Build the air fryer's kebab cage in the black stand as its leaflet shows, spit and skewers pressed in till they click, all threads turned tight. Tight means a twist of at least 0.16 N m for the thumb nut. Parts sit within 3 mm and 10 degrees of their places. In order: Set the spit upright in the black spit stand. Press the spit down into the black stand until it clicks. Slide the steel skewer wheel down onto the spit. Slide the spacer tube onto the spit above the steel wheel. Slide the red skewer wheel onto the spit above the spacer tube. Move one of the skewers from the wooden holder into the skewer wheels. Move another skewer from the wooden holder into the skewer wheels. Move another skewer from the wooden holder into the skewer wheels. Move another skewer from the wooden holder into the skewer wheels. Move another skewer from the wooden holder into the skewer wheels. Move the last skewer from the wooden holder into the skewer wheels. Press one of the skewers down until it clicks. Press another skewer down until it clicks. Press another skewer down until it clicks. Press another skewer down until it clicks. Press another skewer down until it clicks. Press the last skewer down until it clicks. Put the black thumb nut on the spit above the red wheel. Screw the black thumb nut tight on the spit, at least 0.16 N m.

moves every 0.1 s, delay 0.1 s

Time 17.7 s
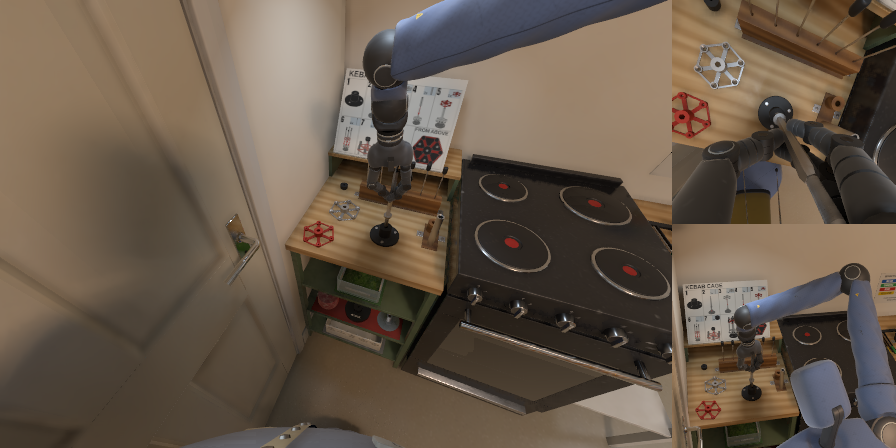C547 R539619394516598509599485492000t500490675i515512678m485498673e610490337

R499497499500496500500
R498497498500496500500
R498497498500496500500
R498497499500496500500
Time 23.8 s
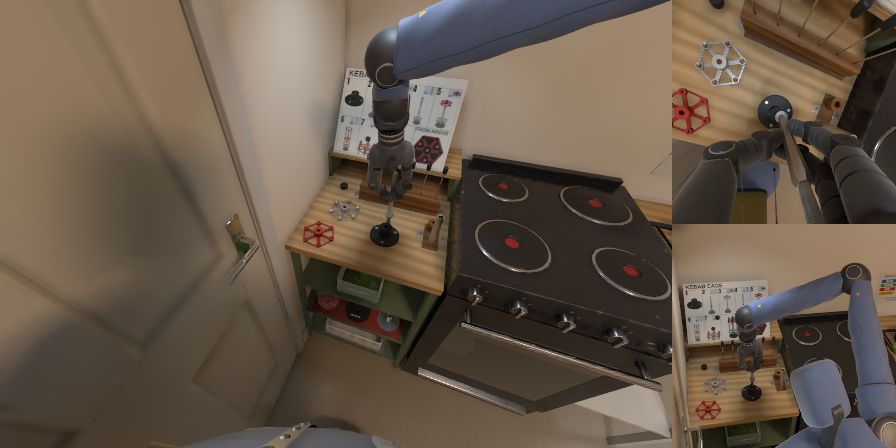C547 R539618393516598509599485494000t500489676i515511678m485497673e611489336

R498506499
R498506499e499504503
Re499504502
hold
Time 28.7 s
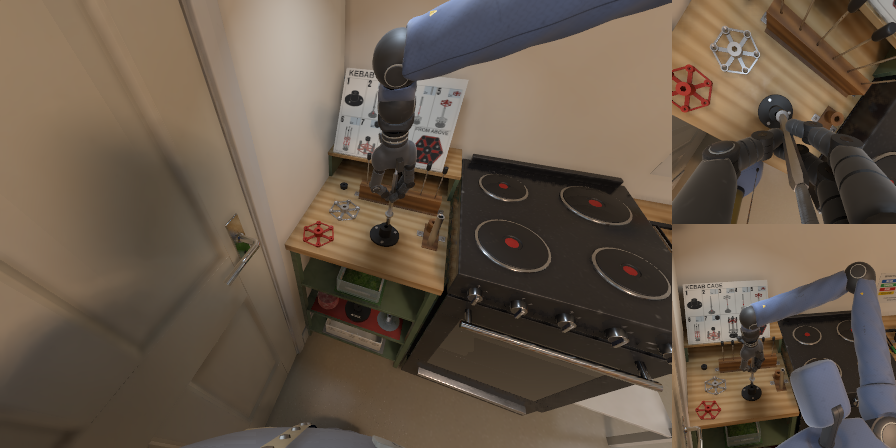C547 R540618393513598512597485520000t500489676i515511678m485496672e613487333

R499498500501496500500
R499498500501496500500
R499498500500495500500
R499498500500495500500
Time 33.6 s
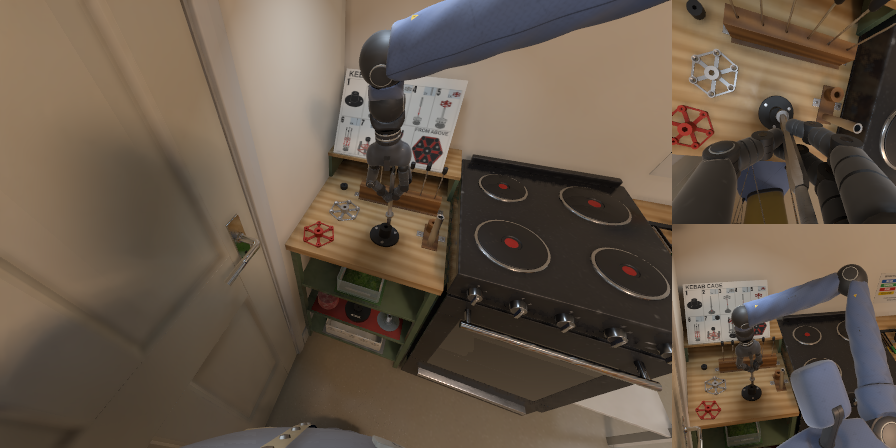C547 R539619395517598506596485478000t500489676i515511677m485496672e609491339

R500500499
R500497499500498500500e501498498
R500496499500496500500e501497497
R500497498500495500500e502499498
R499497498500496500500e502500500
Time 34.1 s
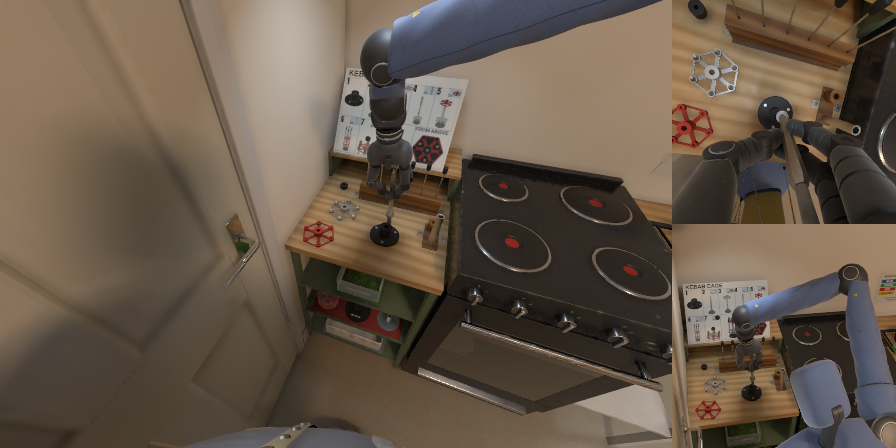C547 R539618394517598507597485481000t500489676i515511678m485496672e609490337

R499497498500496500500
R499498499500495500500
R499498499500495500500
R499498499500495500500
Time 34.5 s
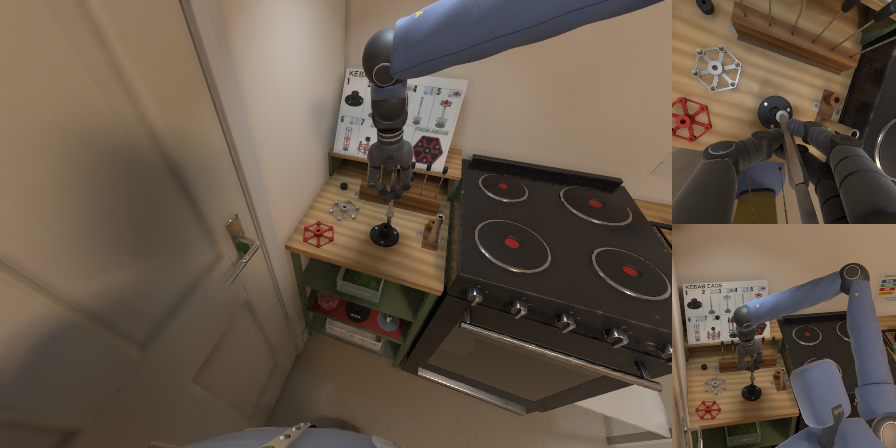C547 R539618394516598508598485487000t500489676i515511678m485496672e610490337

R499498498500495500500
R499498498500495500500
R499498499500495500500
R499498499500496500500
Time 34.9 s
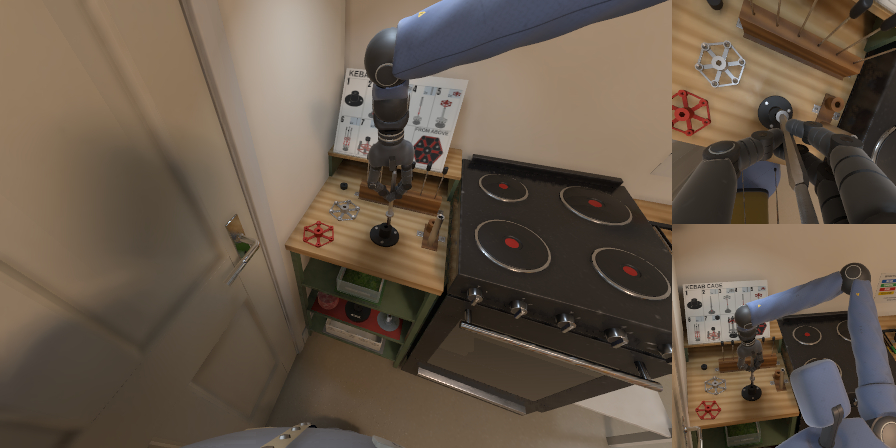C547 R539618394515598509599485495000t500489676i515511678m485496672e610489336

R499498499500496500500
R499498499500495500500
R499498499500495500500
R499498499501495499500
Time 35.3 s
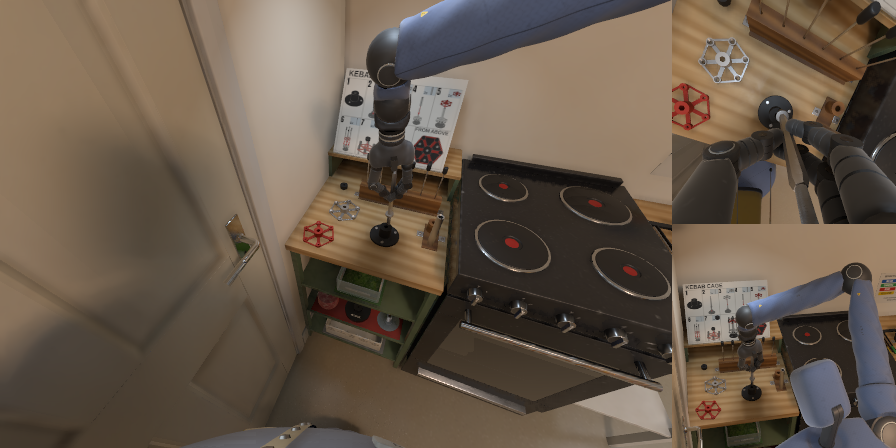C547 R539618394515598509599485501000t500489676i515511678m485496672e611489335

R500498499501495499500
R499498499500495500500
R499498499500496500500
R500498499500496500500
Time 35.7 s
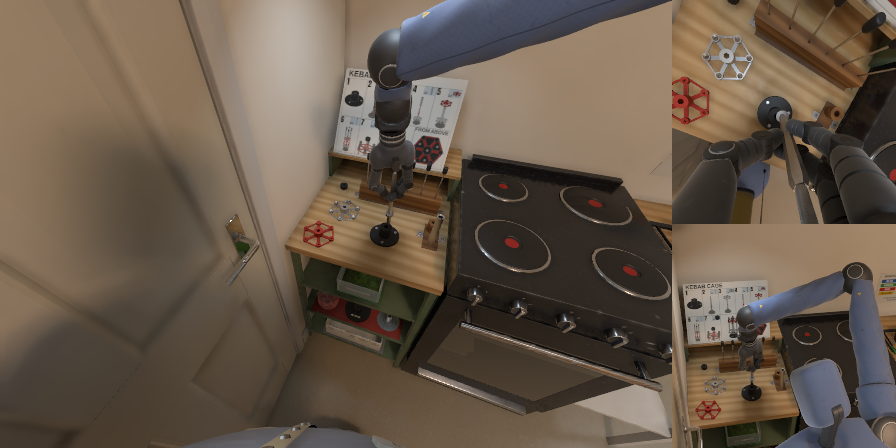C547 R539618394514598511598485509000t500489676i515511678m485496672e612488335

R500498498500495500500
R499498498500495500500
R499498499500495500500
R499498499500495500500
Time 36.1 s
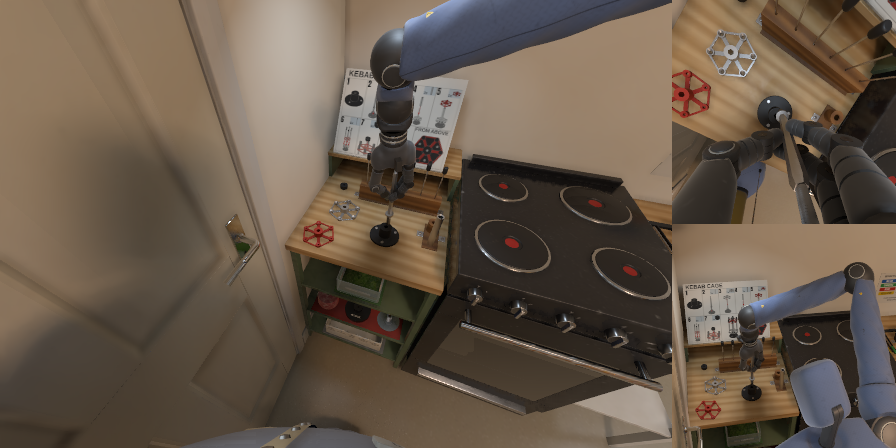C547 R540618394513598512598485515000t500489676i515511678m485496672e613488334

R499498499500496500500
R499498499500496500500
R499498499500495500500
R499498499500495500500
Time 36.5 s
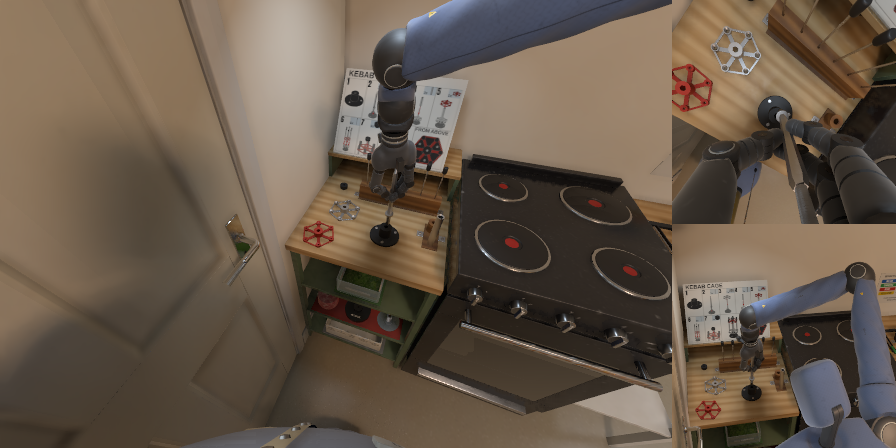C547 R540618394513598512596485522000t500489676i515511678m485496672e613488334

R499498499500495500500i500468482e499499499
R499498499501495500500
R499498499501495500500
R499498498500495500500
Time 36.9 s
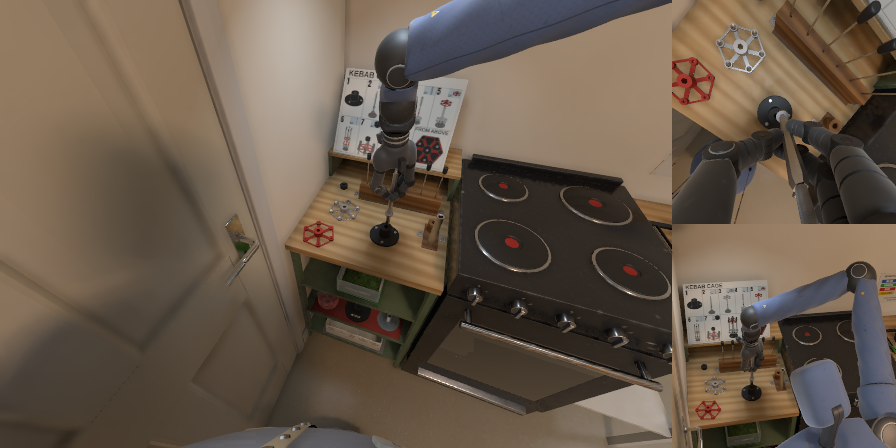C547 R540618394512598514594485529000t500489676i515511678m485496672e614487333

R499498498500496500500
R499498499500496500500
R499498499500495500500
R499498499500495500500
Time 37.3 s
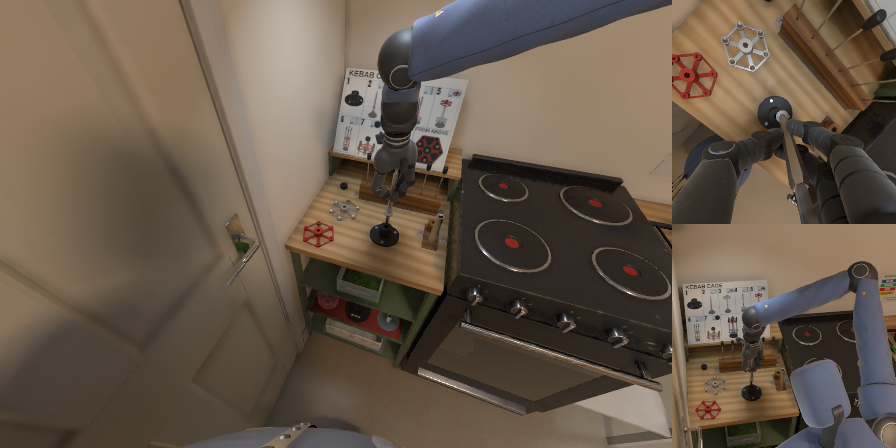C547 R540618394510598514592485535000t500489676i515511678m485496672e615487332

R500498499500495499500
R500498499500495499500
R499498499500496500500
R499502499
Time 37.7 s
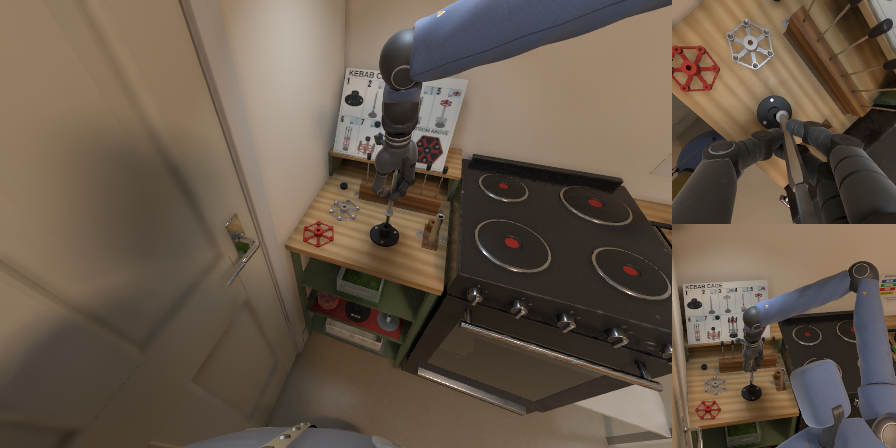C547 R540618394510598515589484543000t500489676i515511678m485496672e615486332

R499506498500499500500
R499506498500499500500
hold
hold
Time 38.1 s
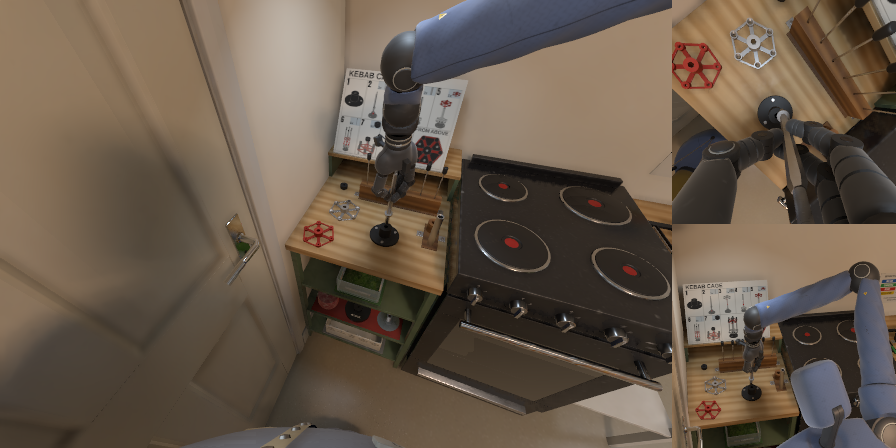C547 R540619394509598516588485545000t500489676i515511677m485496672e616487332

R500500500500501500500
R499497500500502500500
R499496500500503500500
R498497499500504500500
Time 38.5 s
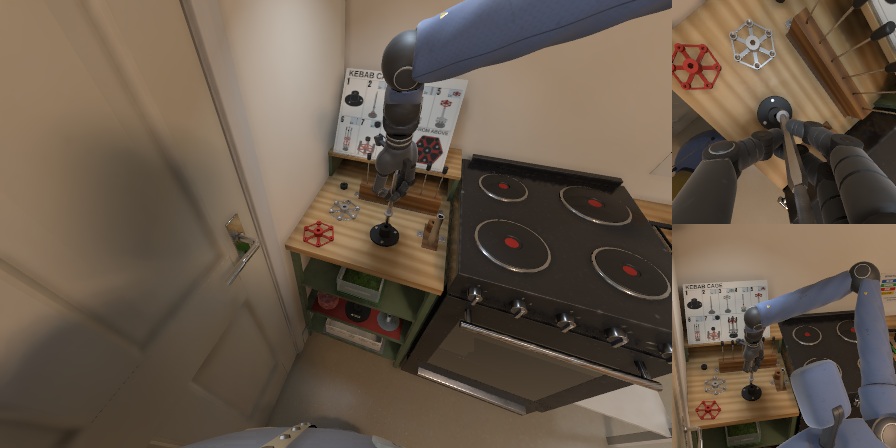C547 R540618394509598516589485544000t500489676i515511677m485496672e616487332

R498497499500505500500
R498497499500505499500
R498497499500505499500
R498498499500505500500
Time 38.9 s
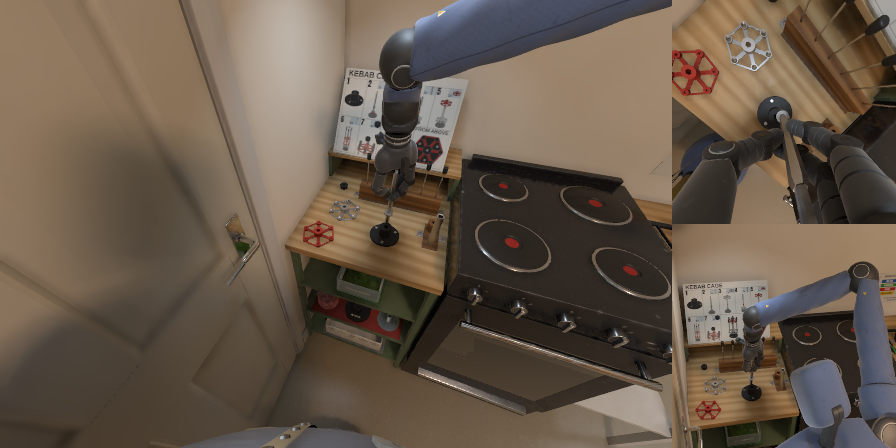C547 R540618394510598515591485538000t500489676i515511677m485496672e615487332

R499498499500505500500
R499498499500505500500
R498498499500505500500
R498498499500504500500
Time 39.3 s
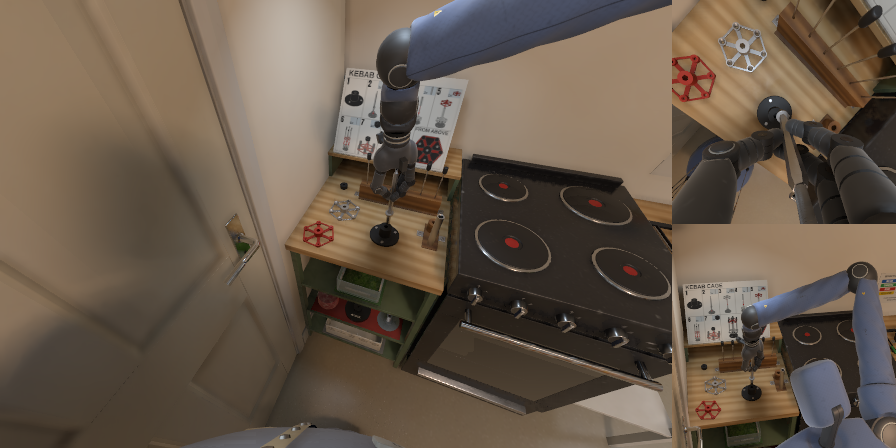C547 R540618394511598514594485531000t500489676i515511677m485496672e615487333

R498498499500504500500
R498498500500505499500
R499499500500505499500
R498498499500505500500
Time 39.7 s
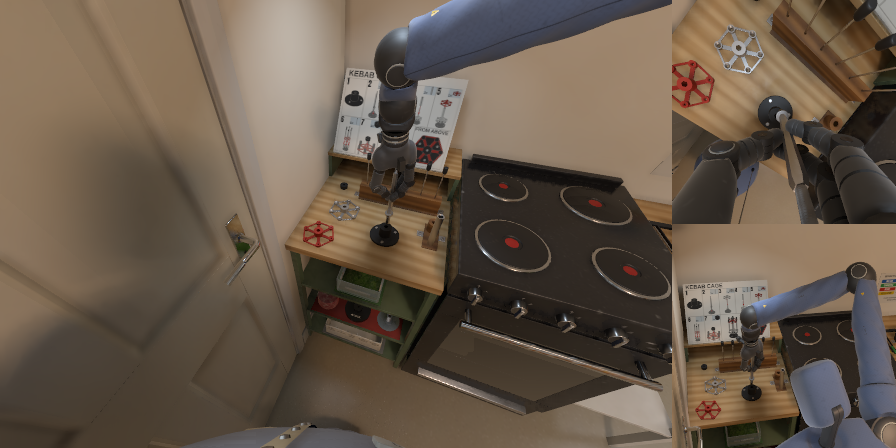C547 R540618394512598513596485524000t500489676i515511677m485496672e613488334

R499498499501505500500e499500501
R499498499501505500500
R498498499500504500500
R498498499500504500500
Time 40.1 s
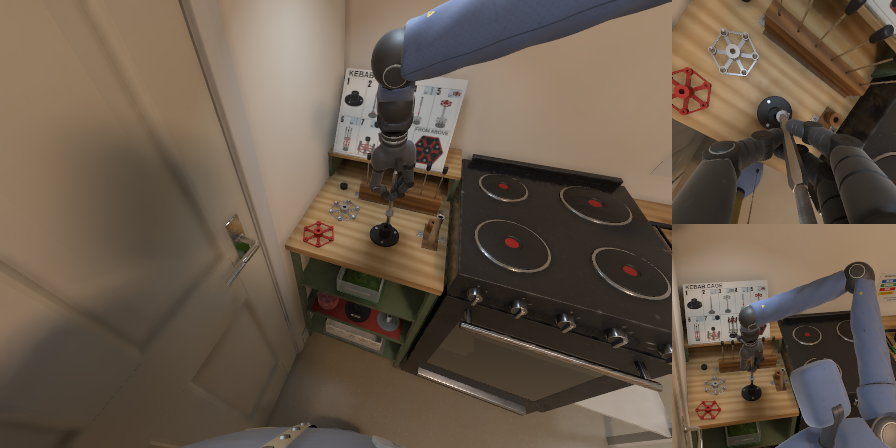C547 R540618394513598512597485517000t500489676i515511677m485496672e612488334

R498498499500505500500
R498498499500505500500
R499498499500505499500
R499498499500505499500
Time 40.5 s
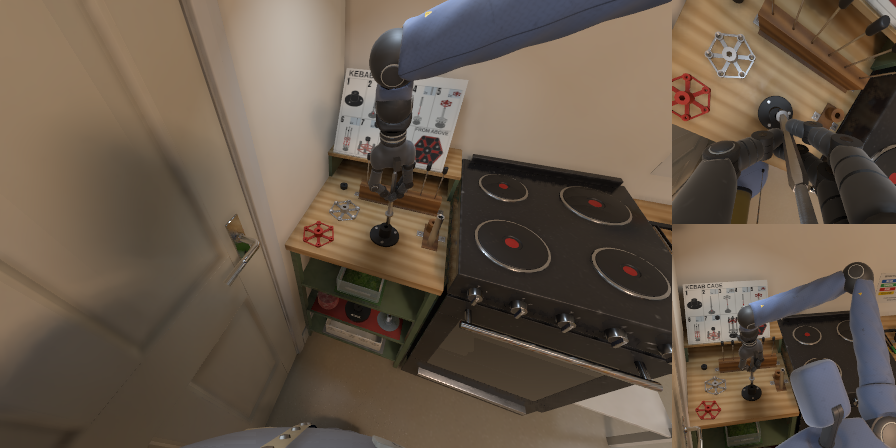C547 R539618394514598511598485510000t500489676i515511677m485496672e612488335

R498498500500505500500
R498498500500505500500
R499498499501504500500
R499498499501504500500t500526486i500469482
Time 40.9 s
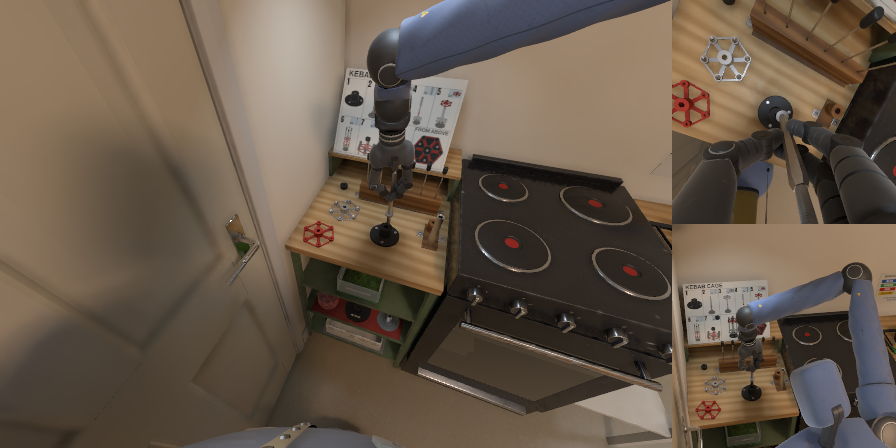C547 R539618394515598509599485503000t500489676i515511677m485496672e611489335

R498498499500505500500
R498498500500505500500
R498498500500504499500
R498498499500505499500
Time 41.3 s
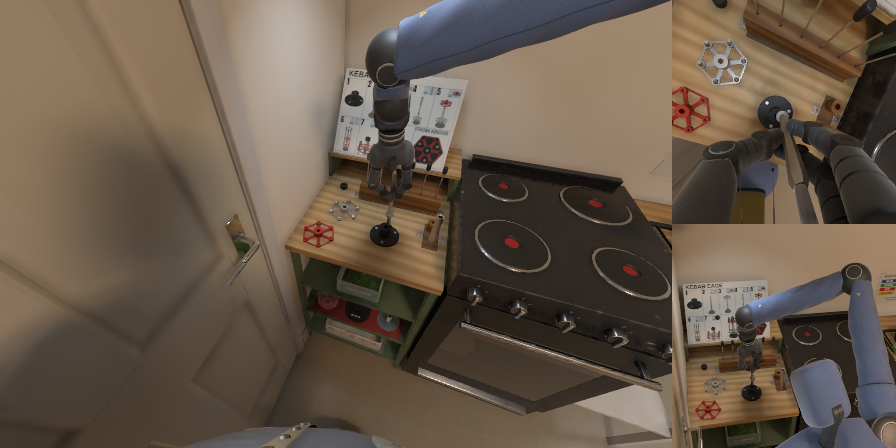C547 R539618394515598509599485496000t500489676i515511677m485496672e611489336

R498498498500505500500
R499498499500505500500
R499498499500504500500
R498498499500504500500
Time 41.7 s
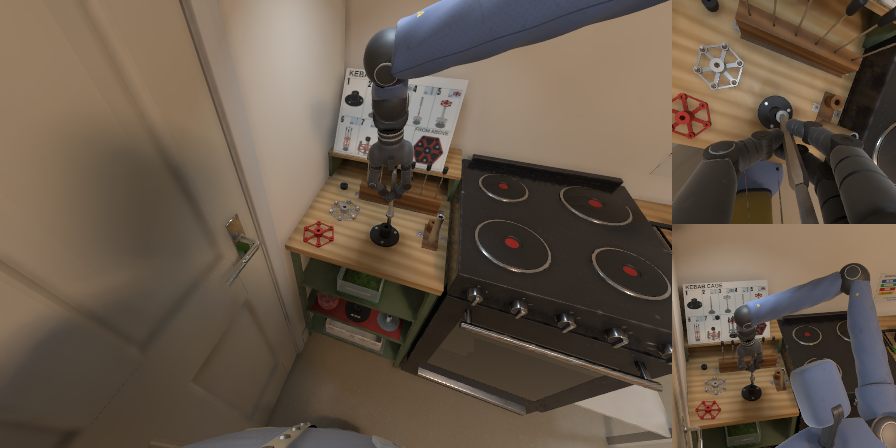C547 R539618394516598508598485489000t500489676i515511677m485496672e610490336

R498498499500505500500
R498498499500505500500
R498498500500505499500
R498498500501505499500
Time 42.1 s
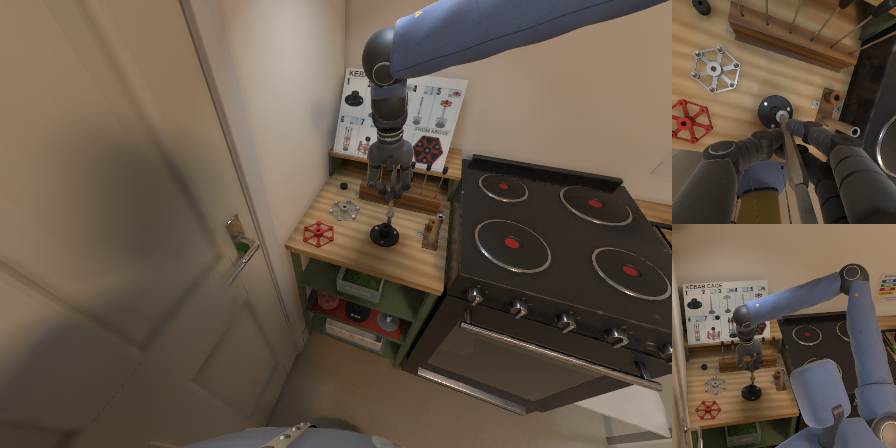C547 R539618394516598506597485483000t500489676i515511677m485496672e610490337

R498498499501505500500
R499498499500505500500
R500498499500504500500
R499498499500504500500e497501501
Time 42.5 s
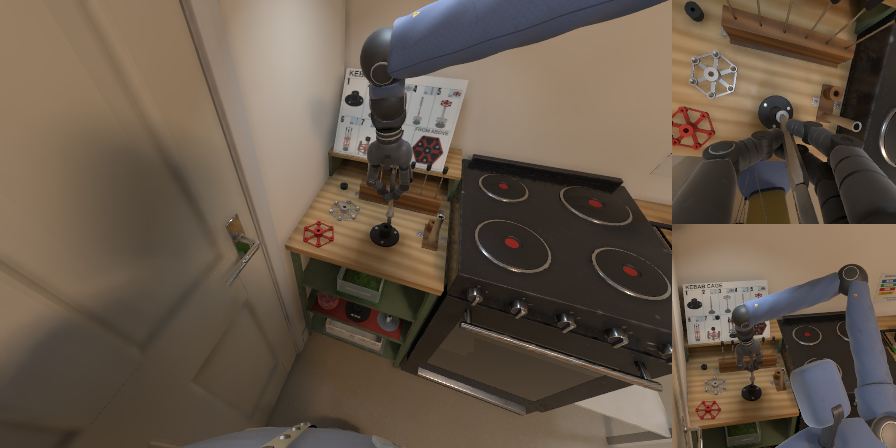C547 R539618394517598505596485475000t500489676i515511677m485496672e609491338

R499498499500505500500
R498498499500505500500
R498498499500505500500e496499502
R498499500500504499500e492493500
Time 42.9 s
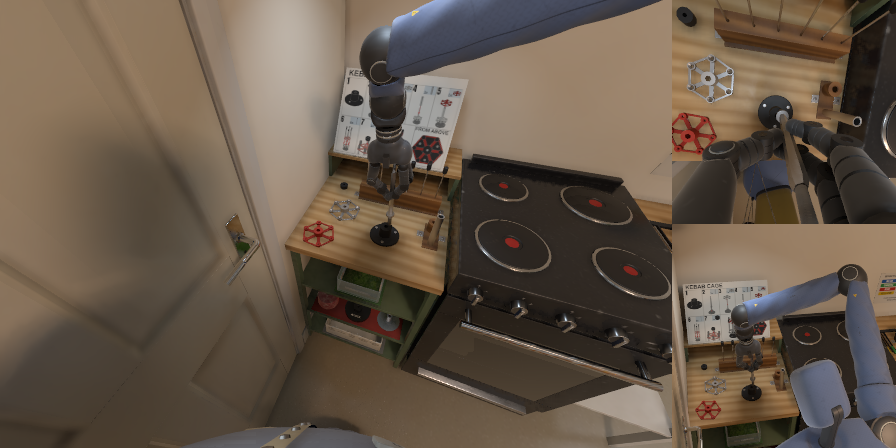C547 R539618394517598504594485469000t500489676i515511677m485496672e608491338

R498502500500503499500e491494500
R498506499e494498501
R499505499e498500501
R501505499500500500500e500503502
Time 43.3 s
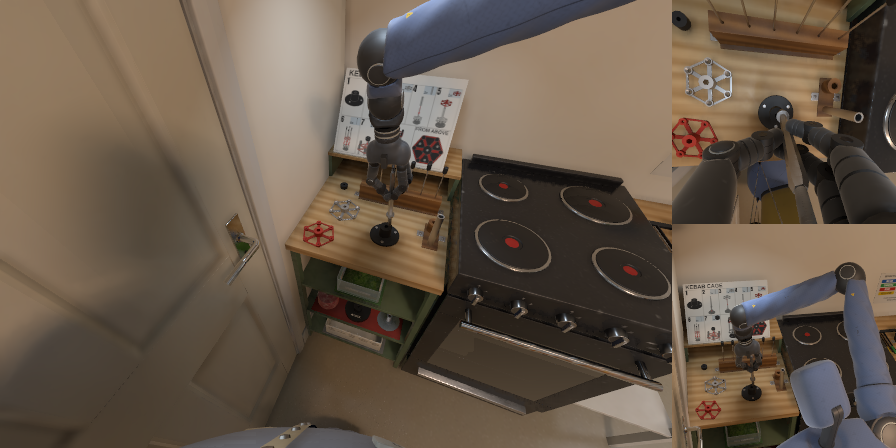C547 R539619395518598503592485465000t500489675i515511677m485496672e605488338

Re502505502
hold
R500503499
R499498499
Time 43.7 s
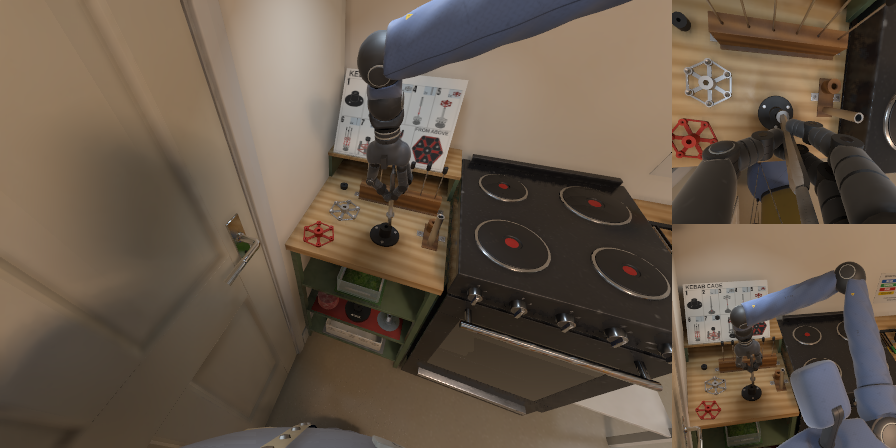C547 R539619395518598504592485464000t500489675i515511677m485496672e605487338

R499492499
R500489498500497501500
R500489498499495501500
R500493498499493502500
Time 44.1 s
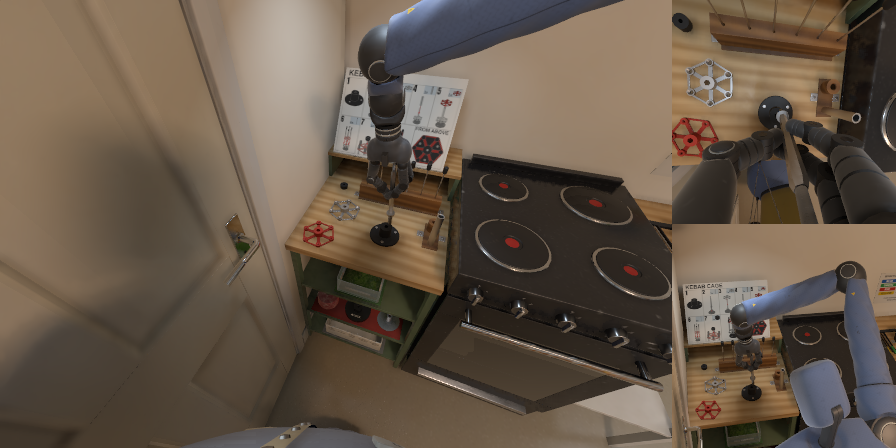C547 R539617394517598504593485466000t500489676i515511677m485496672e606486336

R499497499499492502500
R500498499499491502500
R500498499499491502500
R500498499499492502500
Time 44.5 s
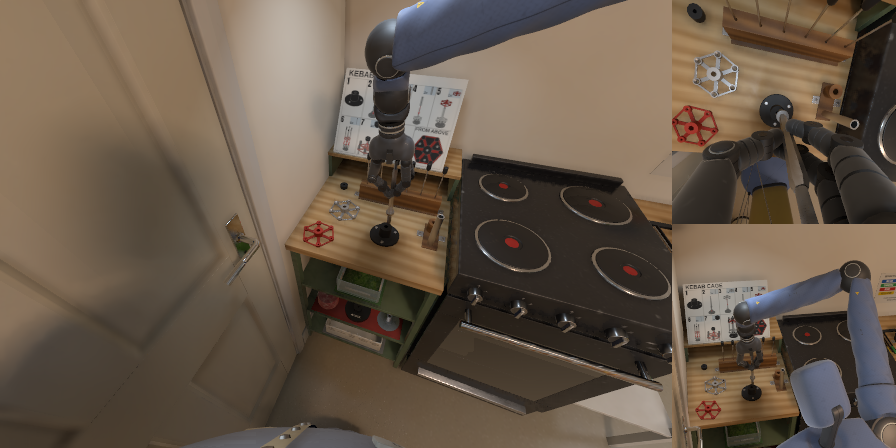C547 R539616394514599504597487477000t500489676i515511677m485496672e608485335

R500498499498492502500
R500498499498492502500
R500498499499492502500e504499498
R500498498499491502500
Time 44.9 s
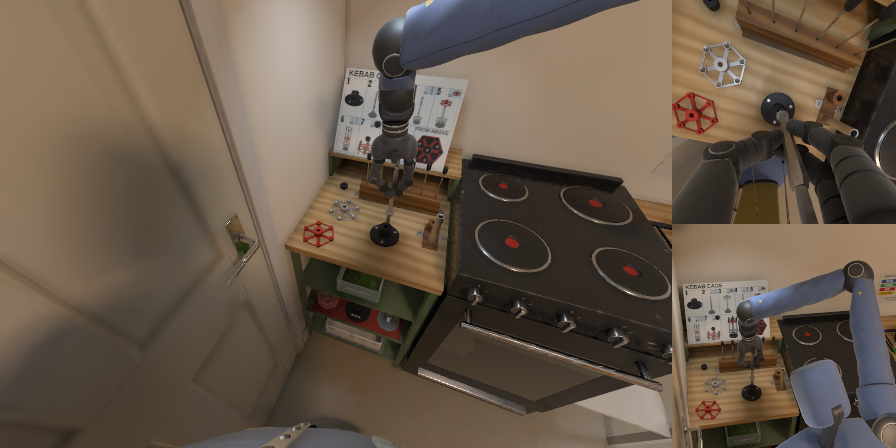C547 R540616394510599503599490489000t500489676i515511677m485496672e611486333

R499497499499491502500
R499497499499492502500
R500497499499493502500
hold
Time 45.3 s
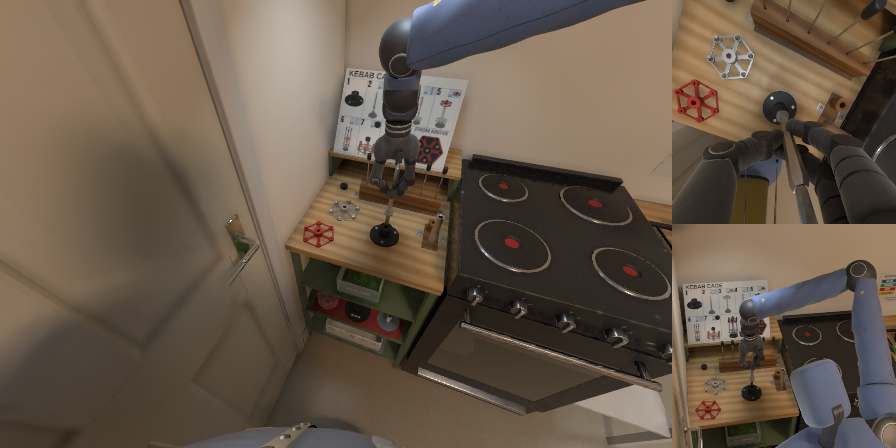C547 R540616394507600502600493502000t500489676i515511677m485496672e613485332

hold
hold
R498499500500503499500
R498500499500506499500
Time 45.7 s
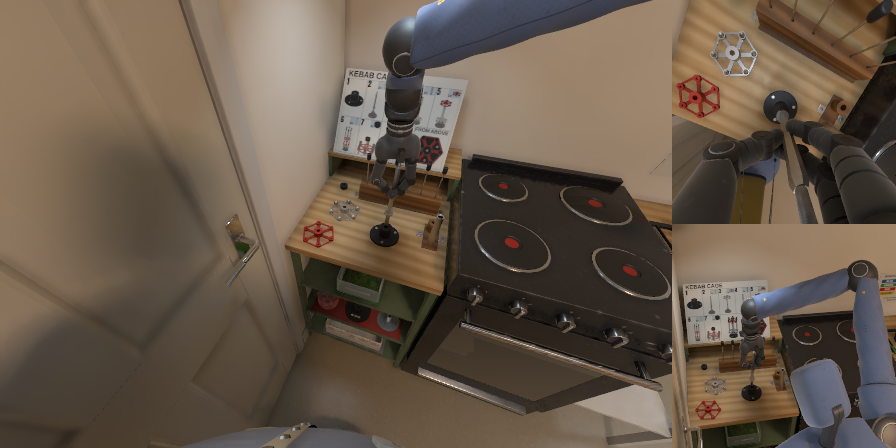C547 R540616394506600502600494506000t500489676i515511677m485496672e614485332

R497500499500508500500
R498500499500508500500i500469484
R499500499500508499500
R498500499500508499500
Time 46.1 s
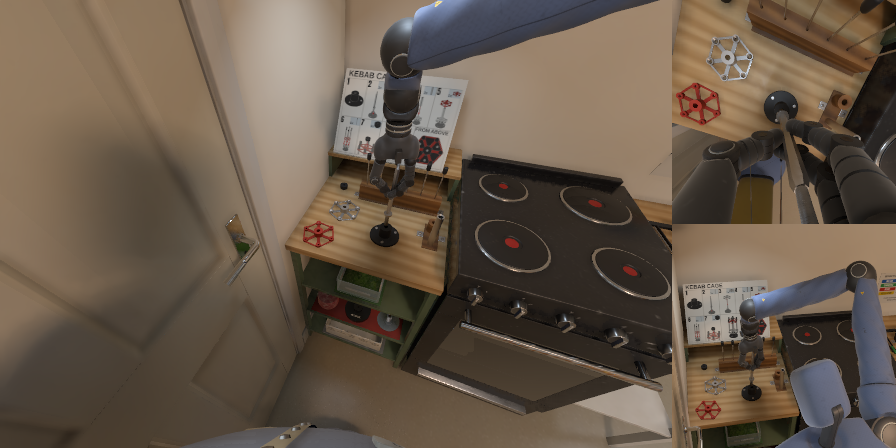C547 R540616394507600501600494496000t500489676i515511677m485496672e613486333

R497501499500506500500
R498504499500505500500
R499506499
R499507499
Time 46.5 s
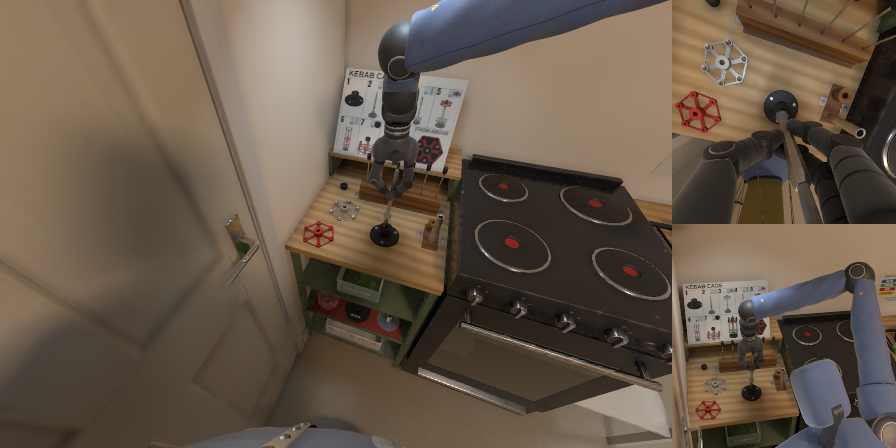C547 R539618394507600500599493486000t500489676i515511678m485496672e613488334

hold
hold
hold
R499500499500500500500
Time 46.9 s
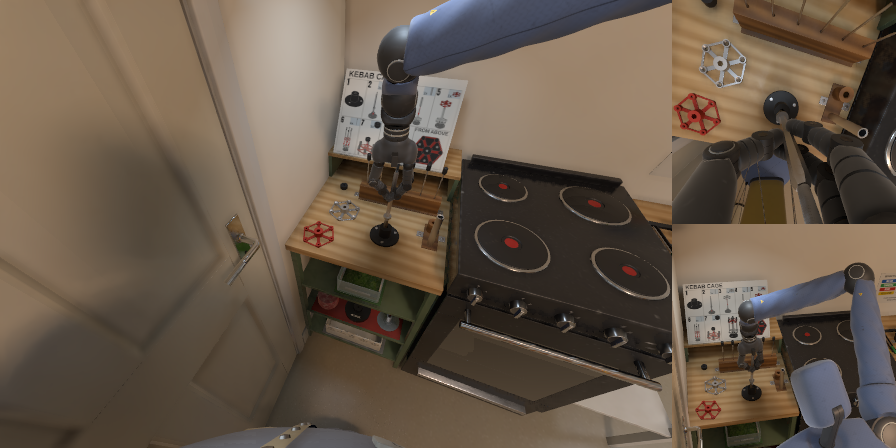C547 R539619395507600500599493485000t500489675i515511678m485496672e613489335

R499496498
R499496498501501499500
R499496498502502499500
R498497498501503499500
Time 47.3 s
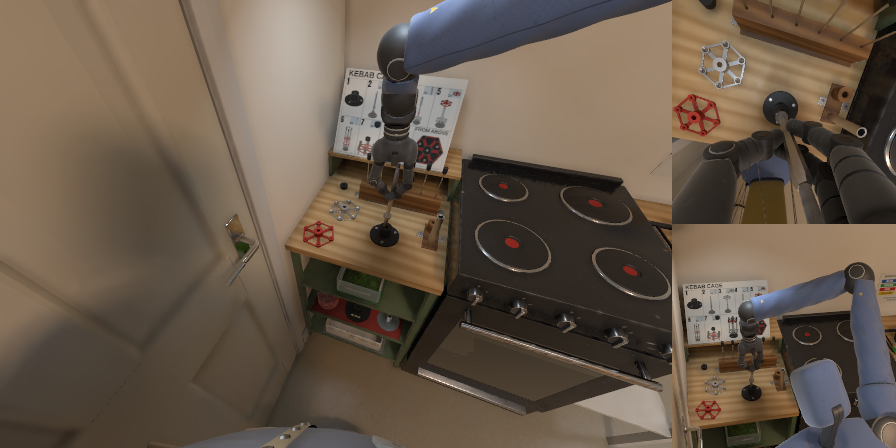C547 R539618394508600501598492484000t500490675i515508677m485496672e613488334

R499498498501503499500t500527484i500485493m500486493
R499498499501503499500
R499498499502503499500
hold
